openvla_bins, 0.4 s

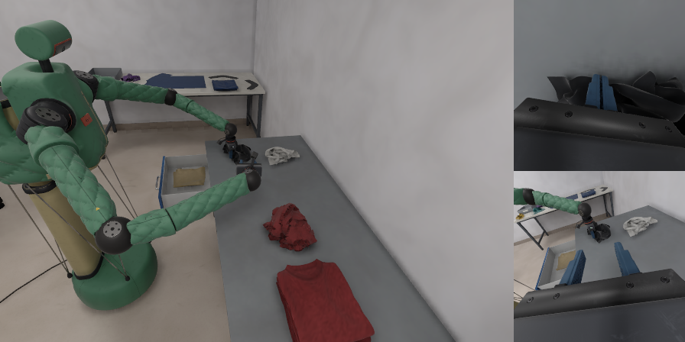R -43 -41 1232, -8 -38 92, 100 1 9, 50. L -185 -104 1831, -5 81 59, -31 -57 76, 2. Base. Camera 1814, 5 -81 -58

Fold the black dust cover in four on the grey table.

128 128 128 128 128 128 117 129 121 121 128 128 128 0 128 128 128
